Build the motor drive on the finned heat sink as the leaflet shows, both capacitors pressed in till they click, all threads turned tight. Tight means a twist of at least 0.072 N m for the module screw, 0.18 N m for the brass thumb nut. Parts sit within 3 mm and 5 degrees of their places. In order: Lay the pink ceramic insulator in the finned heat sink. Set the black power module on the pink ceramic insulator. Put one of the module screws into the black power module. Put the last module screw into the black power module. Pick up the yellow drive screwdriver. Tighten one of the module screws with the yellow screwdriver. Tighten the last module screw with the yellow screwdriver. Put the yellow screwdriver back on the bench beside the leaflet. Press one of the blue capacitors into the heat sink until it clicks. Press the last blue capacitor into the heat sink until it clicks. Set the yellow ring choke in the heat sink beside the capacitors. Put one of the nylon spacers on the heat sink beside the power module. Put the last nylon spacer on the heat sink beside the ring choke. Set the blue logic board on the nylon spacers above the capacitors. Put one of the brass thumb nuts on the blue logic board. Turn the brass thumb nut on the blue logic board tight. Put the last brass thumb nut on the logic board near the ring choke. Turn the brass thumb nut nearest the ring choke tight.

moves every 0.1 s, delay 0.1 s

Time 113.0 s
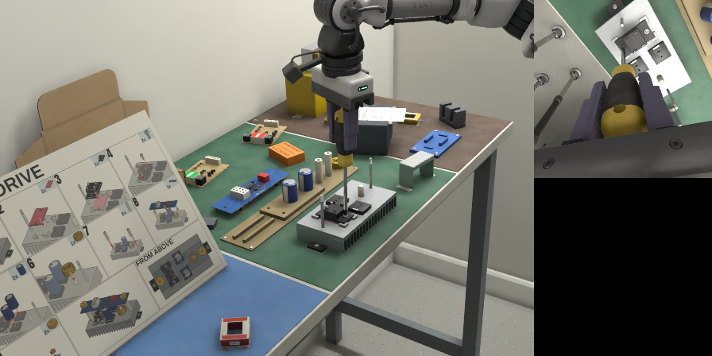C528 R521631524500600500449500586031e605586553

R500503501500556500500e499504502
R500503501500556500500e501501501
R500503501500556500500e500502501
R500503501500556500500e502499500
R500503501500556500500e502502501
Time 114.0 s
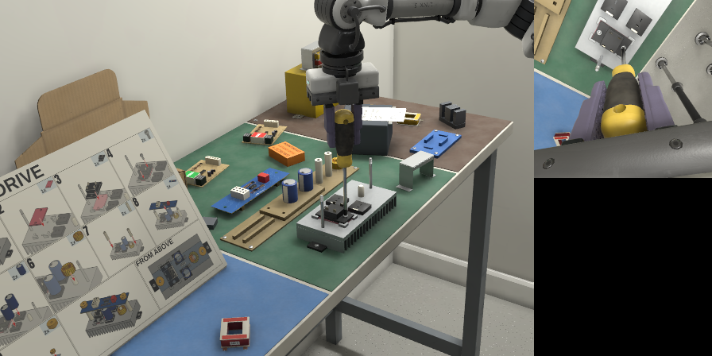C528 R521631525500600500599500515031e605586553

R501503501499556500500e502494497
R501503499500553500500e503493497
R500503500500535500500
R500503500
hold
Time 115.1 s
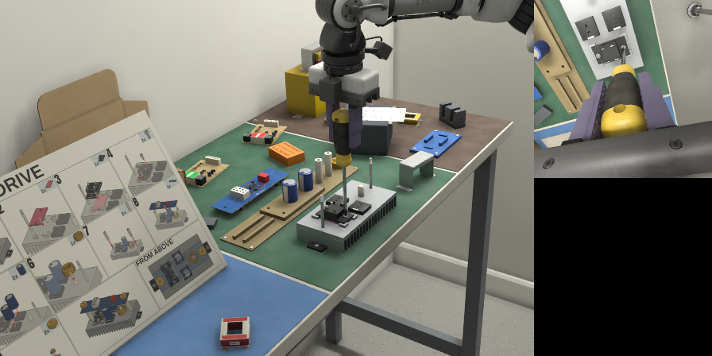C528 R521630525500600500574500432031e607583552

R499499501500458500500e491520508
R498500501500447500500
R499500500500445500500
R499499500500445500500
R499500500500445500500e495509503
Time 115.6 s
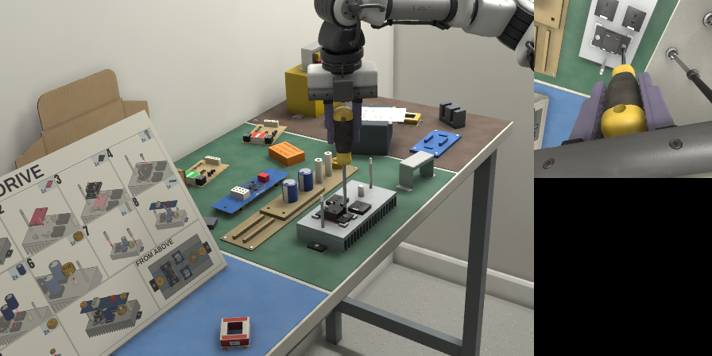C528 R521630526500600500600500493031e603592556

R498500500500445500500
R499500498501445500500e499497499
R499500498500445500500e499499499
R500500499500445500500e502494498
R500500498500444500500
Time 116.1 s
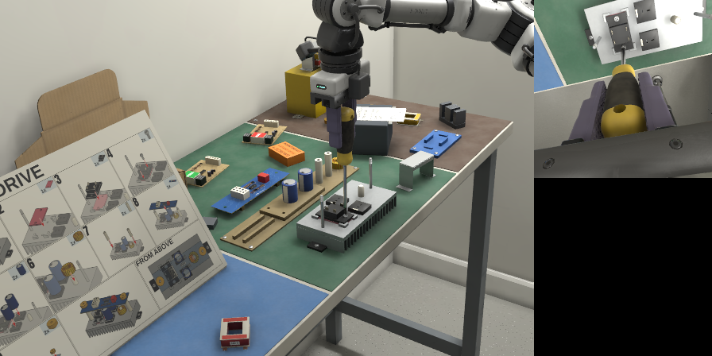C528 R520630525500600500553500585031e602594556

R500500499500444500500e500500500
R500500499500445500500e499501500
R501499500500445500500e501497499
R501499499500445500500e500500500
R501500499500445500500e501498499
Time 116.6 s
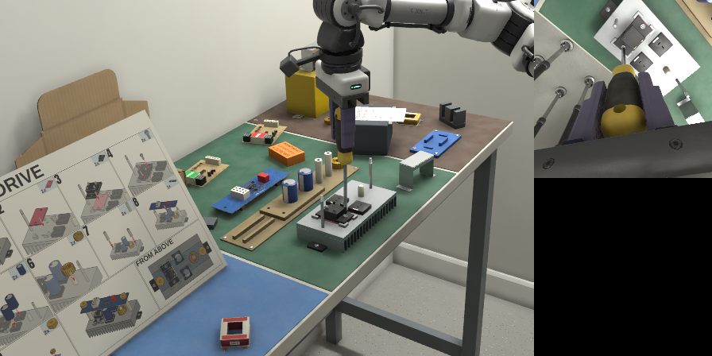C528 R521629525500600500459500591031e601594556

R501500499500445500500e500500500
R502500500500444500500e501497499
R502500500500444500500e500500500
R501500500500445500500e501500500
R501500500500445500500e499501500
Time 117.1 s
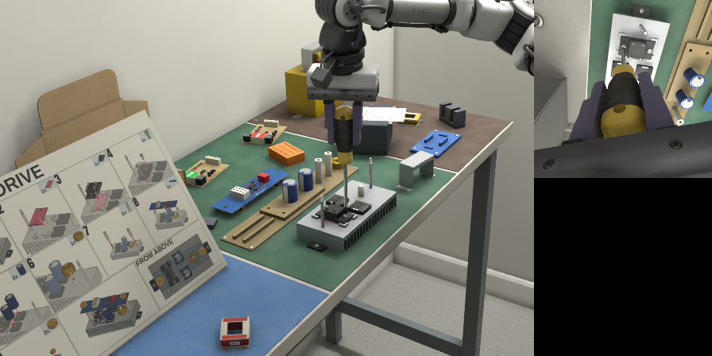C528 R521630524500600500401500516031e602594556

R500500500500445499500e498503501
R500500500500444499500e500500500
R500500501500448500500
R501499501500467500500
R500499500500487500500
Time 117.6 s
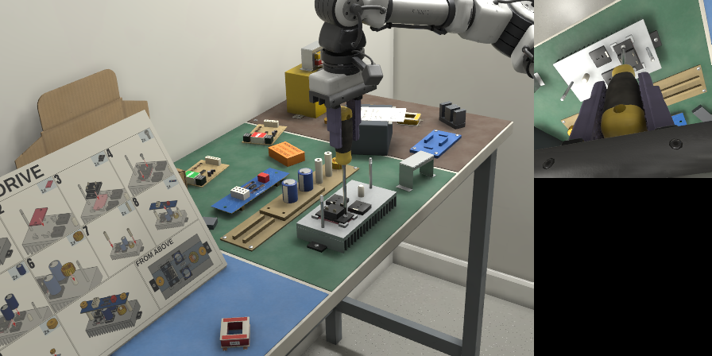C528 R521630525500600500424500435031e602595557

R500500500
hold
R500500500500500500500
R500501500e503495499
R500503500e505492498
R501504500e505494499
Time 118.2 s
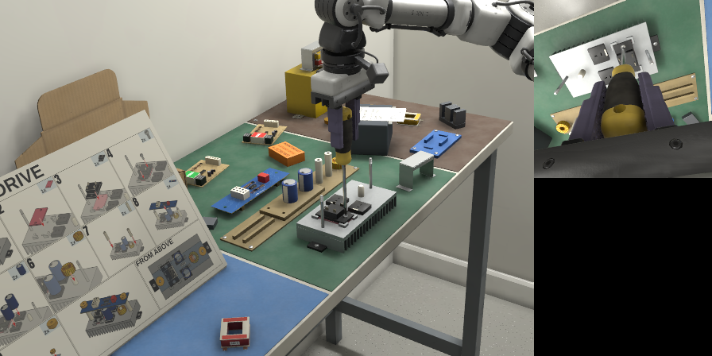C528 R521630525500600500432500427031e602596557

R500505499500503500500
R500503500500521500500
R500503499500542500500
R500503499500554500500
R500503499500556500500
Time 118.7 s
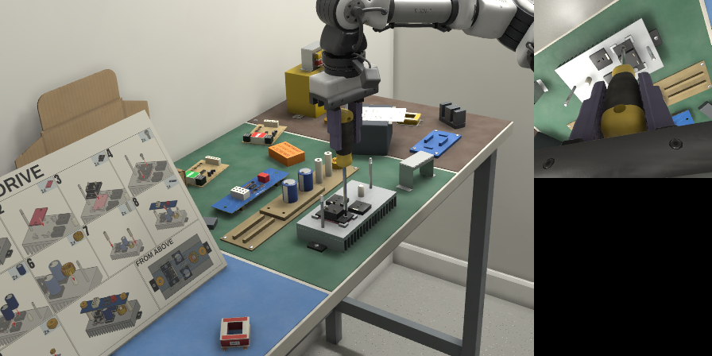C528 R522631524500600500419500441031e604591556

R498503500500556499500e502489495
R498503501499556499500e498501500
R498503501499556499500e498501500
R499503500500556500500e499502501
R500503500500556500500e499504502
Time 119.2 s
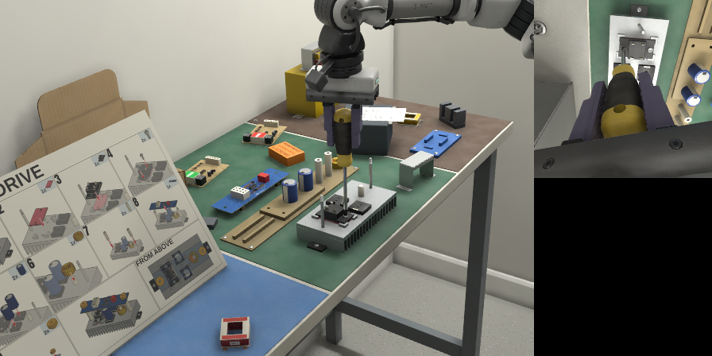C528 R521631524500600500406500534031e605586553

R500503500500556500500e499502501
R500503500500556500500e499502501
R500503500500556500500e500500500
R500503502499556500500e499503501
R500503501499557500500e500500500
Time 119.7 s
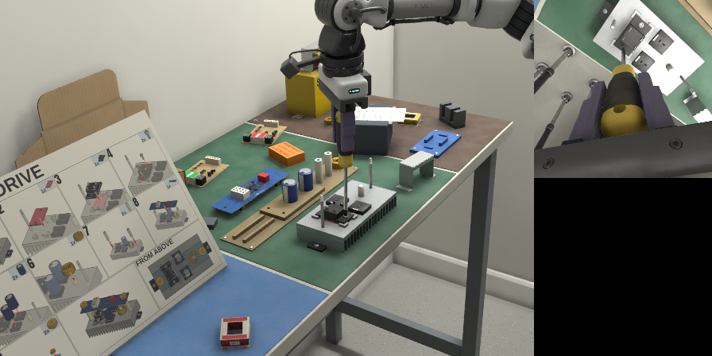C528 R521631524499600501485499599031e605586554

R499503502499557499500e500500500
R500503502499556499500e500500500
R501503500500556500500e499505502
R501503500500556500500e502500500
R501503500500556500500e500503501
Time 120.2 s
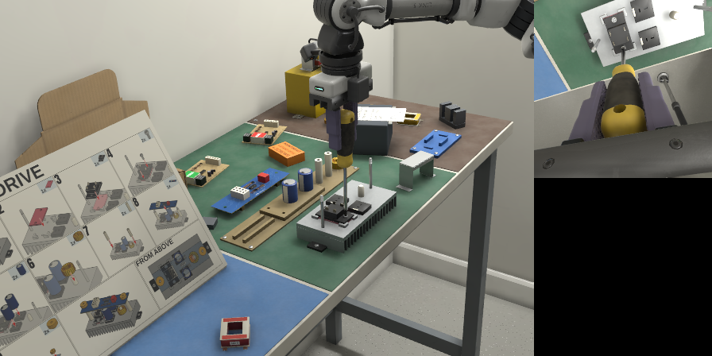C528 R521631525500600500575500567031e605587554

R501503501499556500500e502499500
R501503499500556500500e499502501
R501503499500556500500e502497499
R501503499500556500500e501499499
R501503500499553500500e502499500
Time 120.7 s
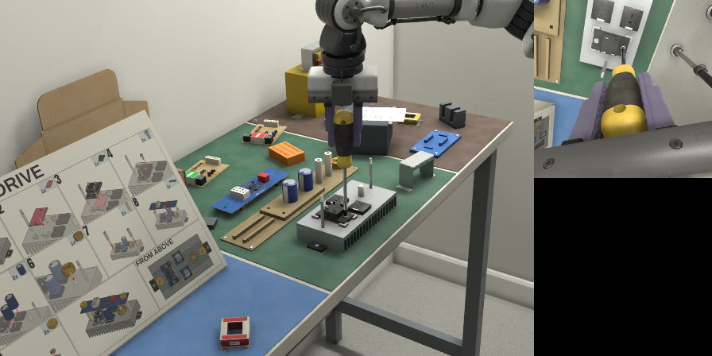C528 R521631525500600501599501484031e606586553

R501503500499535500500
hold
hold
hold
R500501500
R500499500
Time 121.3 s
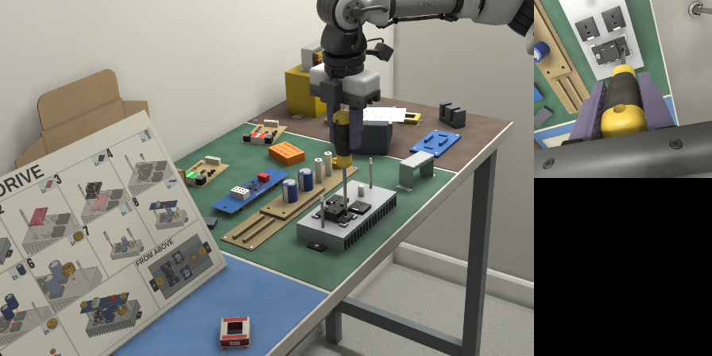C528 R522631525500600500573501432031e606585553

R500497500
R500496500500497500500
R500497500500479500500
R499499500500458500500
R499500501500447500500e490524509
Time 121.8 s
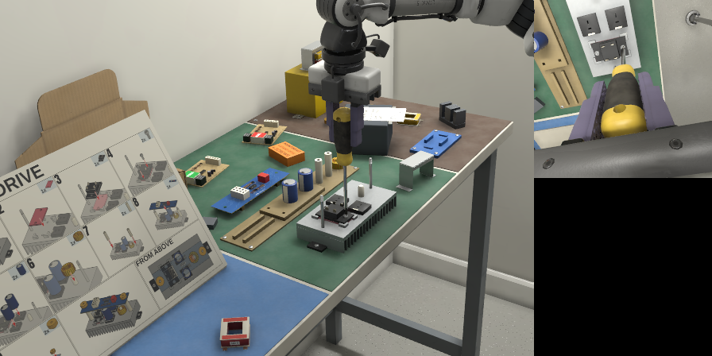C528 R522630525500600500585500447031e606585553

R499500501500445500500
R498499500500445500500
R498499500500445500500e495505501
R499500499500445500500e497500499
R499500499500445500500e500497499
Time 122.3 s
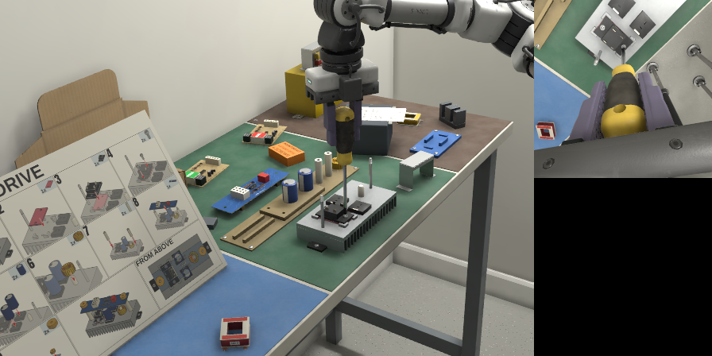C528 R521630526500600500592500540031e602595557

R499500499500445500500e498500500
R499500499500445500500e500497499
R500500499500444500500e500500500
R500500499500444500500e501497499
R500500498500445500500
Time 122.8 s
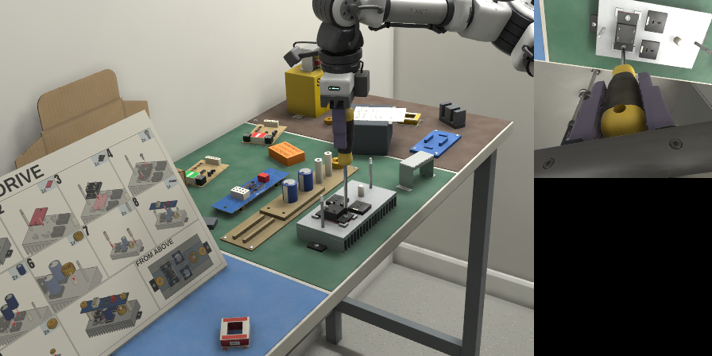C528 R520630525500600500517500598031e602594556

R500500499500445500500e500500500
R500499499500445500500e500502501
R501499499500448500500e503495499
R501500499500466500500e503494498
hold
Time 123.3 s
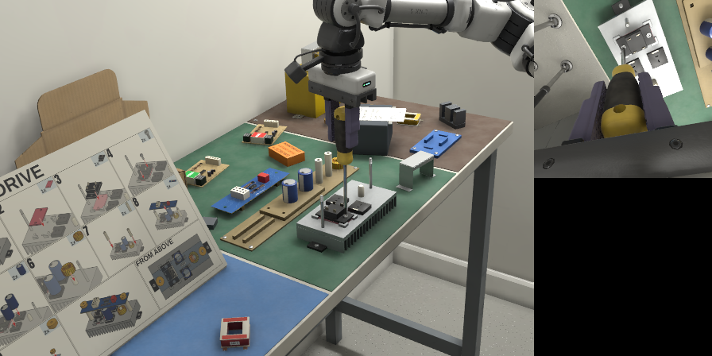C528 R521630524500600500431500572031e601594556

R500500500500498500500
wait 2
R500501500
R500503500
R500505500
R500504500500503500500
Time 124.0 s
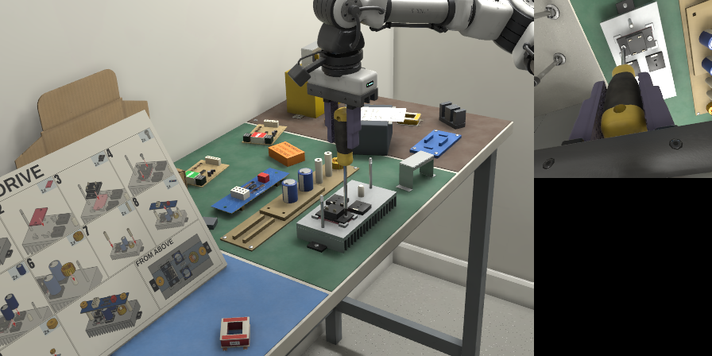C528 R521630524500600500428500569031e602593556

R500503500500521500500
R499503500500542500500
R499503500500553500500
R500503502499555500500e504488495
R500503502499556500500e503495498
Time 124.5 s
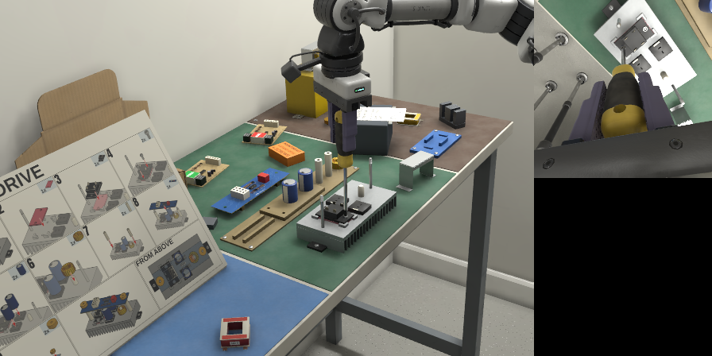C528 R520631524500600501458499591031e604588554

R500503502499556500500e501501501
R500503500500556500500e500499500
R500503500500554500500e501500500
R500503500500542500500e500505502
R500500500500483500500e500500500
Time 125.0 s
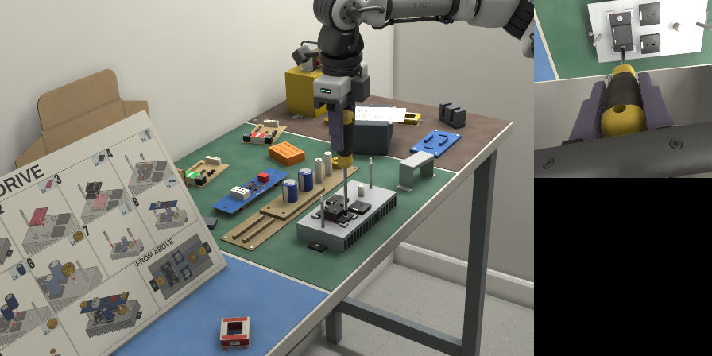C528 R521631525500600501558500581031e605586553

hold
hold
hold
hold
R500500500500503500500
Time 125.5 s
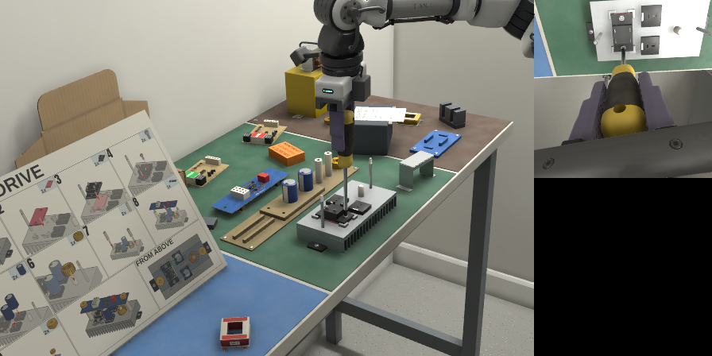C528 R521631525500600501546500589031e605586553

R500500500500505500500
R500498500500505500500
R500495500
R500489500
R500485500
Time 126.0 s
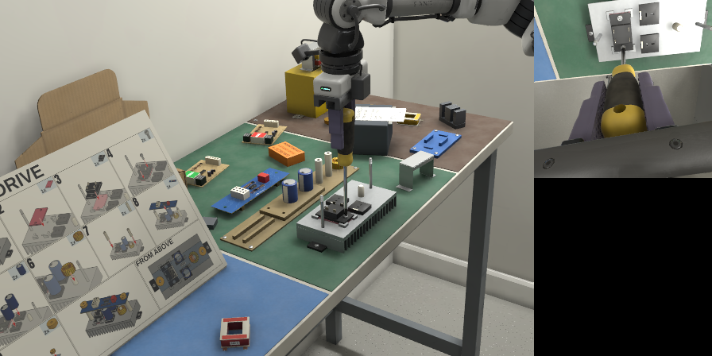C528 R521630525500600500551500586031e605585553

R500485500
R500489500500503500500
R499494500500519500500e497502501
R499498500500536500500e498501500
R499500500500546500500e498504502
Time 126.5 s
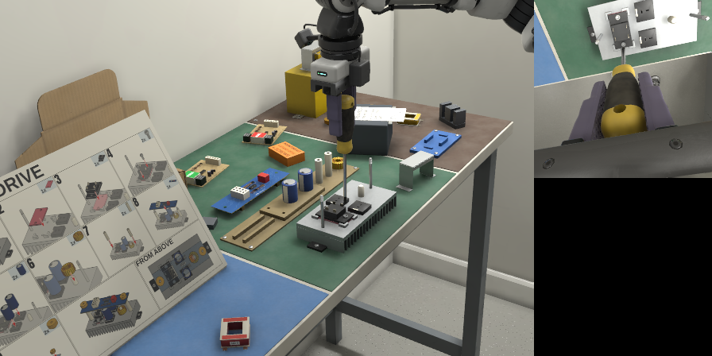C528 R520624525500600500565500576031e605583552

R500500500500548500500e501498499
R500500500500548500500e500502501
R501499500500545500500e501499500
R500493500500529500500
R500486500500512500500
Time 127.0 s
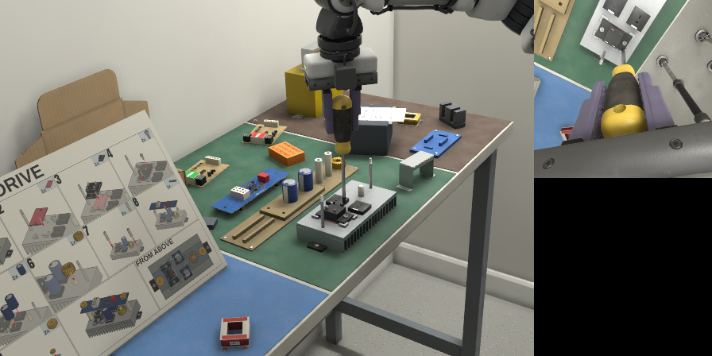C528 R520624525500600500600500506031e604583552

R500475500
R499467500e495488493
R492469495502502499500e485491493
R486480489505505499500e474496493
R476498482508509498500e465493489
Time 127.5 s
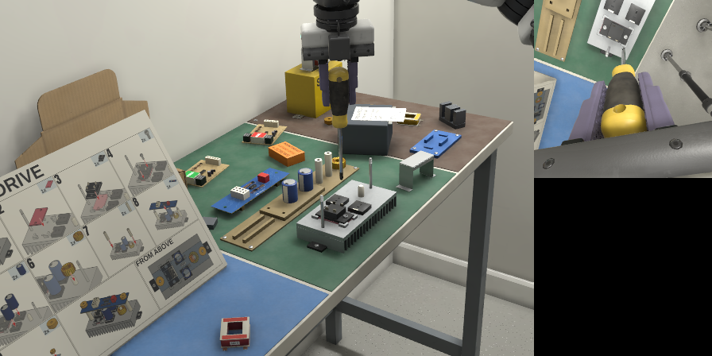C528 R519612525501600501600499500031e602578549

R469512477510512497500e455496487
R464520474511513496500e446501484
R462523473511513496500e445501478
R462524474511513496500e447498472
R462523472512514496500e448498467
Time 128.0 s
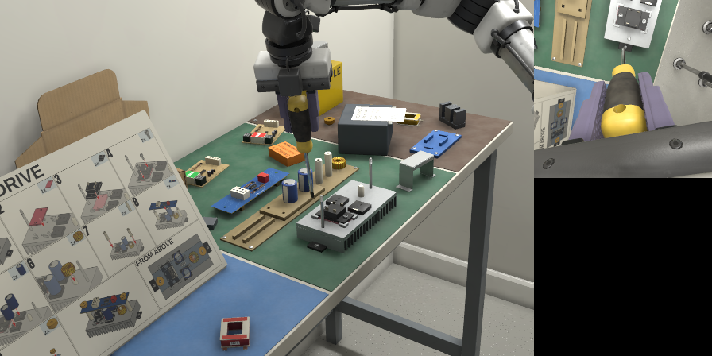C528 R502618512510598519597494477031e578577541

R463522472512514497500e447502464
R463523472512513497500
R464522473511513497500
R462522472511513496500
R462522473511514496500e453518445
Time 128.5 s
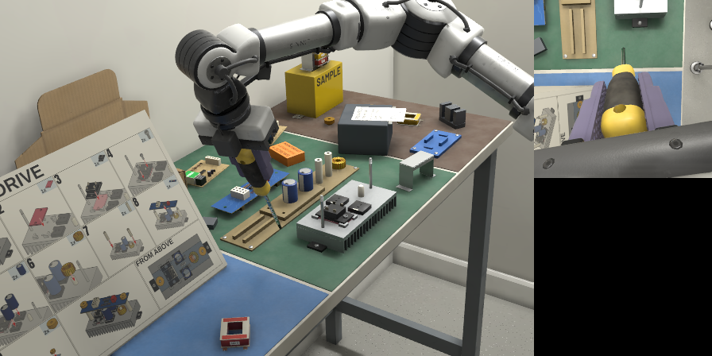C528 R483630497524591535588495453031e551579522

R464524473511513496500e458515437
R470523477510511498500e468514442
R477523481508508499500e476516452
R486520491504505499500e486513472
R494514497e492508488
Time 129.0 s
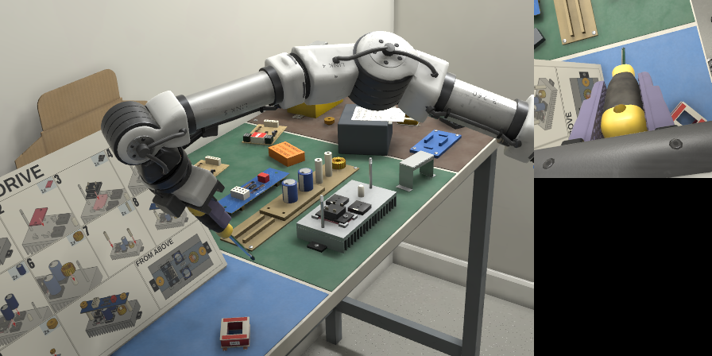C528 R467642485536582544577500436031e531588494

R499507500
R500502500
hold
hold
R500502499501500500508
R500504499
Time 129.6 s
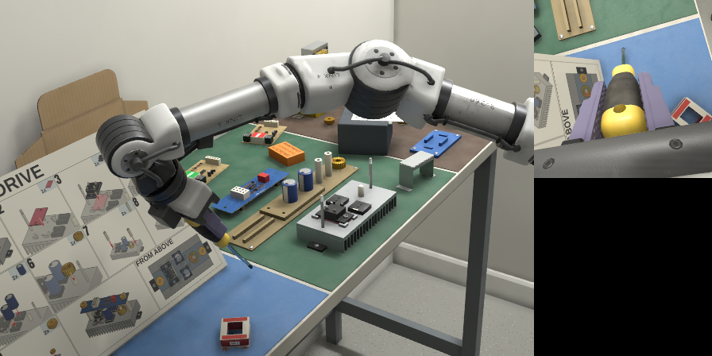C528 R467645485537582543577499436031e530590491

R500507497500500501500
R498510496498500502500
R493516491495500504500
R489521486492500507500
R485526483489500509500
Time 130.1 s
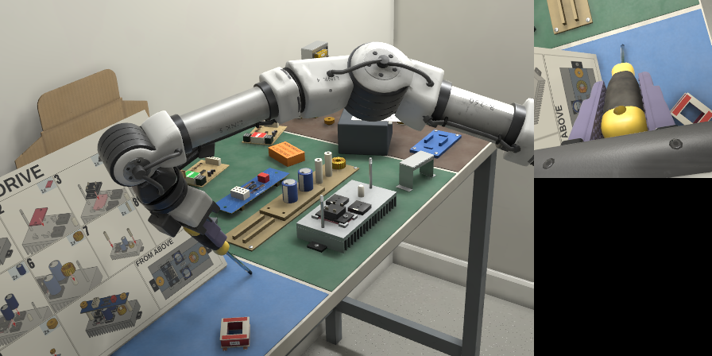C528 R466649483535584542577500436032e529592491

R483527483487500510500
R484530481487500511500
R486531483487500511500
R487532486486500511500
R489532488486500511500
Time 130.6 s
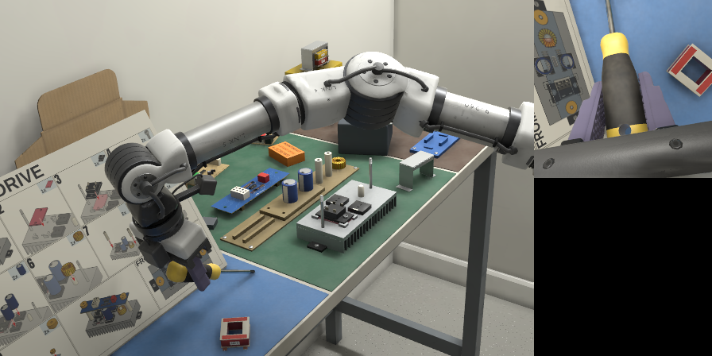C528 R458664474520595524576500436032e529597496

R491528489487500511500
R493522492488500510500
R495513494491500508500
R498506497494500506500
R499502497
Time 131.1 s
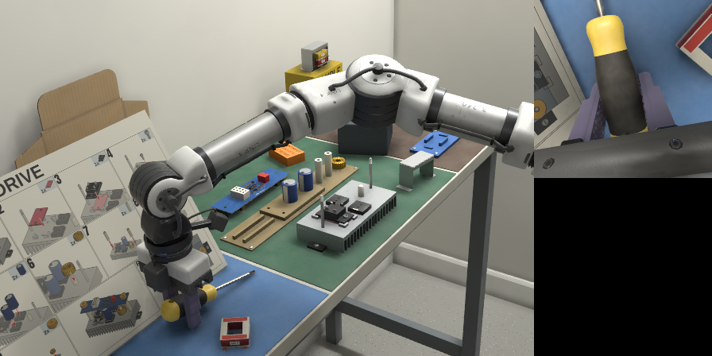C528 R454676469503600503576500435032e532601507

hold
R500501500499500500500
hold
hold
R500500500500500500513
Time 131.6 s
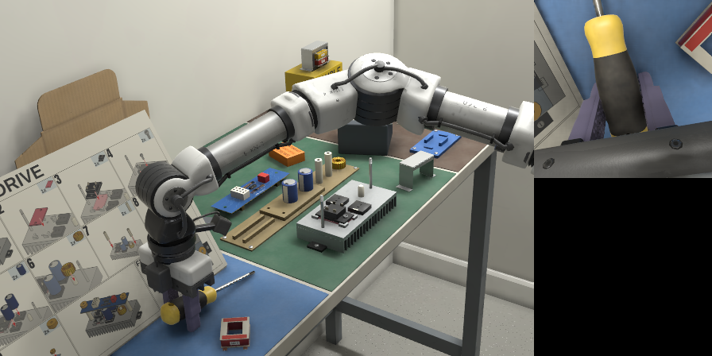C528 R453677469500600500576500435032e532601509

hold
hold
hold
hold
hold
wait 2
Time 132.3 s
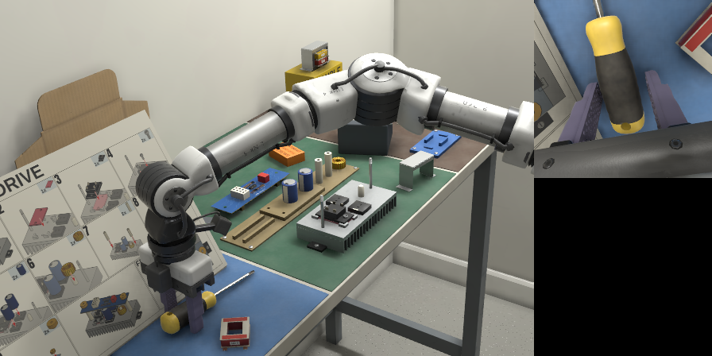C528 R453677469500600500576500435045e532601509

hold
R500499500
R500497500
R500494500
R500489500
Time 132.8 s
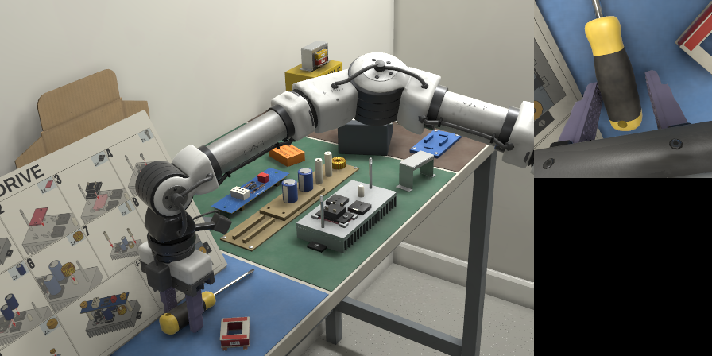C528 R453676469500600500576500435045e533601509

R500485500
R500481500
R500480500
R500483500
R500487500500496500500
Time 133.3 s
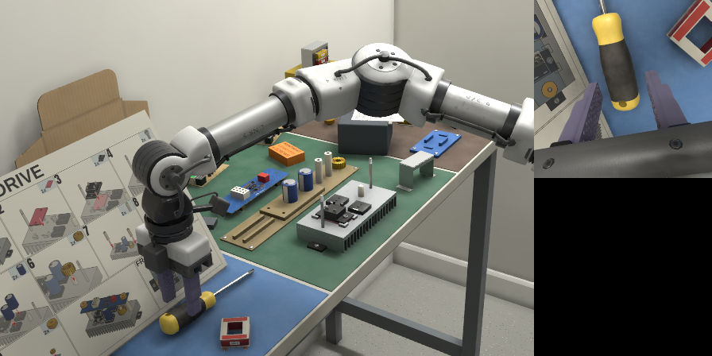C528 R453668469500600500576500435045e533597509

R500493500500480500500
R500497500500463500500
R500501500501453500500
R500500500501451500500
R500501500501450500500
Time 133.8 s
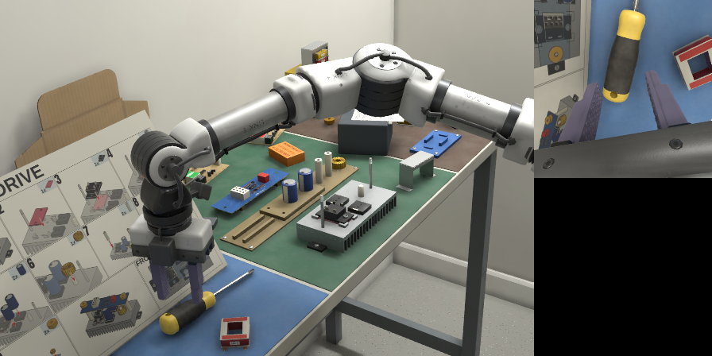C528 R453665469500600501598500483045e534597509

R500499500500454500500
R500494500500470500500
R500487499500488500500
R500476499
R500466500
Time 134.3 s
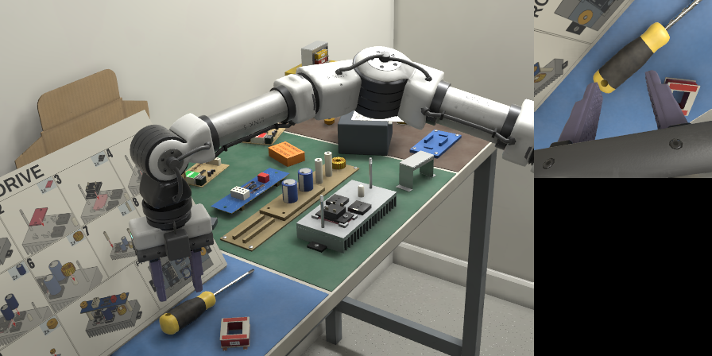C528 R453662469500600500594500535045e534599510

R501460502500500500500
R503463505500499500500
R508474516500497499500
R514487527500495499500
R519500539500493500500
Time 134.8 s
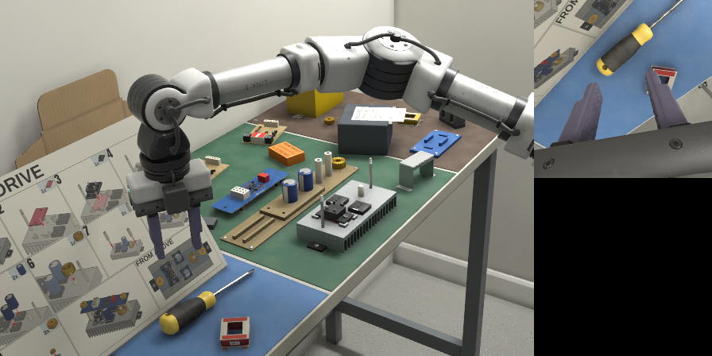C528 R456645473500600500593500538045e536591510

R522507544500492500500
R523510547500492500500e526506539
R524511547500492499497
R524511548500491499500
R524511548500491500500
